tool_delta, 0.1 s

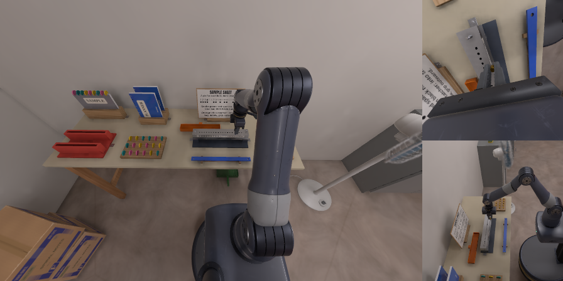R 145 602 540, 1 100 0, -1 0 -100, 10. Base. Head 0 52. Camera 723, 0 79 62, 100 0 0

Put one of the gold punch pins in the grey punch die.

R446493497500499500490 B500500500 E499500
